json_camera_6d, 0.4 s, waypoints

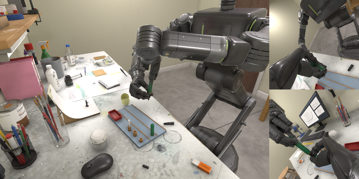R 59 22 721, 64 53 -56, -76 32 -57, 5, tips 15 35 124, 23 56 125, 6 55 124, -10 43 56, -22 42 51. L 69 -46 660, -7 75 66, -28 62 -73, 8, tips 16 -35 125, 24 -58 126, 6 -59 126, -10 -43 56, -22 -42 51. Base. Camera 511, -4 -88 -48
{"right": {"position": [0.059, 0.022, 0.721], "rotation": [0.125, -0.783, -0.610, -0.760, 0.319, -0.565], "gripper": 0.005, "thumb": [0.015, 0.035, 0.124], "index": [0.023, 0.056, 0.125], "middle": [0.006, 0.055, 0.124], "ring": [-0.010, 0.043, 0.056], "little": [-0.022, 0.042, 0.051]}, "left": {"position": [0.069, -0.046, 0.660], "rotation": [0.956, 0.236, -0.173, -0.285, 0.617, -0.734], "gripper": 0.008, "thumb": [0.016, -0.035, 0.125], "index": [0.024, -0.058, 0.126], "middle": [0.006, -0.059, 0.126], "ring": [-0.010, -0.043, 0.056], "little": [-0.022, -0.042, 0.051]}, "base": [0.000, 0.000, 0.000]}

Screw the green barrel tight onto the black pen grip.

{"right": {"position": [0.059, 0.023, 0.721], "rotation": [0.108, -0.790, -0.603, -0.576, 0.445, -0.686], "gripper": 0.000, "thumb": [0.017, 0.066, 0.110], "index": [0.021, 0.043, 0.120], "middle": [0.006, 0.043, 0.118], "ring": [-0.011, 0.043, 0.056], "little": [-0.021, 0.041, 0.052]}, "left": {"position": [0.069, -0.045, 0.660], "rotation": [0.958, 0.234, -0.168, -0.279, 0.617, -0.736], "gripper": 0.000, "thumb": [0.013, -0.049, 0.120], "index": [0.022, -0.051, 0.123], "middle": [0.006, -0.053, 0.123], "ring": [-0.010, -0.043, 0.056], "little": [-0.022, -0.042, 0.052]}, "base": [0.000, 0.000, 0.000]}
